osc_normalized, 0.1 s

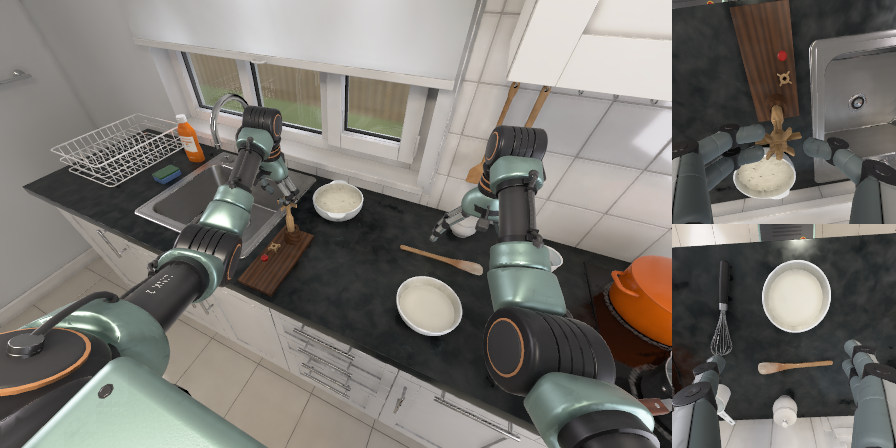R 640 -49 245, 0 0 -100, 0 100 0, 126, tips 0 -75 146, 12 74 147, -12 74 147. L 631 461 208, 10 6 -99, 19 98 8, 37, tips 0 27 129, 12 -26 130, -12 -27 131. Base. Head 26 44. Camera 131 37 712, 65 31 -69, 43 -90 0

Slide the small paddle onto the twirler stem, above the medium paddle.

[0.000, 0.000, 0.000, 0.000, 0.000, 0.000, -1.00, 0.000, 0.000, 0.000, 0.000, 0.000, 0.000, 0.000, 0.000, 0.000, -0.082, 0.040, -0.054, 0.063, -0.068, -0.154, 0.42, 0.000, 0.000, 0.000, 0.000, 0.000, 0.000, 0.000, 0.000, 0.000, 0.000, 0.000, 0.000, 0.000, 0.000]
